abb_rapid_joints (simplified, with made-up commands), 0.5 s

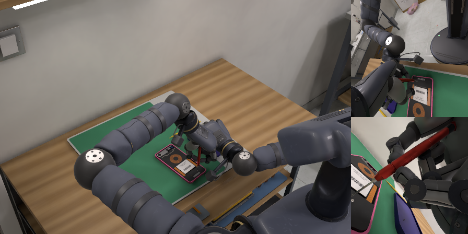R joints 65 28 -93 109 -24 -74 80, 608 -21 835, 77 -5 -64, 62 31 72, 0, tips 35 65 102, 21 42 64, 5 40 64, -10 38 59, -22 38 55. L joints 94 31 -95 95 115 -69 -62, 485 48 852, 15 11 -98, 48 86 17, 0, tips 18 -37 107, 19 -56 108, 7 -45 62, -10 -43 56, -22 -42 51. Torso joints 560. Base. Camera -283 470 1796, 69 -31 -66, -39 -92 2
T_ROB_R: MoveAbsJ [64.9,27.8,-93.3,108.9,-23.5,-74.4,80.3], v10, fine, tool0;
T_ROB_R: g_MoveTo 0.0;
T_ROB_R: Set_thumb [34.8,65.2,101.9];
T_ROB_R: Set_index [20.7,41.7,63.9];
T_ROB_R: Set_middle [5.4,40.0,64.2];
T_ROB_R: Set_ring [-9.9,38.0,59.0];
T_ROB_R: Set_little [-22.1,37.8,54.9];
T_ROB_L: MoveAbsJ [93.8,30.9,-94.9,94.5,115.0,-69.1,-62.5], v10, fine, tool0;
T_ROB_L: g_MoveTo 0.0;
T_ROB_L: Set_thumb [18.2,-37.1,106.5];
T_ROB_L: Set_index [18.6,-56.4,107.9];
T_ROB_L: Set_middle [6.8,-44.8,62.2];
T_ROB_L: Set_ring [-9.9,-42.9,56.4];
T_ROB_L: Set_little [-21.6,-41.5,51.3];
Set_torso [560.4];
Set_base [0.0,0.0,0.0];

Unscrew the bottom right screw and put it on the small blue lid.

T_ROB_R: MoveAbsJ [64.9,27.8,-93.2,108.9,-23.5,-74.4,80.3], v10, fine, tool0;
T_ROB_R: Set_thumb [34.3,65.5,101.7];
T_ROB_R: Set_index [20.6,41.7,64.5];
T_ROB_R: Set_middle [5.4,39.7,64.3];
T_ROB_R: Set_ring [-9.9,38.0,58.9];
T_ROB_R: Set_little [-21.8,37.4,55.0];
T_ROB_L: MoveAbsJ [95.1,31.3,-96.9,95.4,115.1,-66.6,-59.7], v20, fine, tool0;
T_ROB_L: Set_thumb [19.4,-43.8,102.9];
T_ROB_L: Set_index [19.6,-50.8,105.1];
T_ROB_L: Set_middle [6.9,-44.7,62.2];
T_ROB_L: Set_ring [-10.0,-42.9,56.5];
T_ROB_L: Set_little [-21.3,-41.6,51.4];
